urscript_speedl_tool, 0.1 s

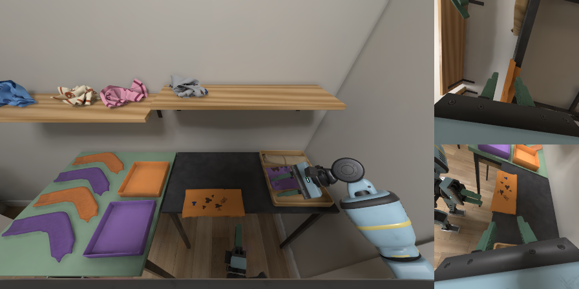R 225 475 293, -73 67 15, -24 -45 86, 45. L 84 634 203, 14 -11 98, 0 99 11, 36. Base. Head 0 42. Camera 642, 0 67 74, 100 0 0

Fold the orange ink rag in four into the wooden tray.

speedl(in_tool([-0.044, -0.025, 0.048, 0.02, -0.03, 0.00]), a=5) # right
rq_move(151) # right
speedl(in_tool([0.002, 0.070, 0.000, 0.00, 0.00, 0.00]), a=5) # left
rq_move(172) # left
set_base([0.000, 0.000, 0.00])
set_head([0.00, 0.00])
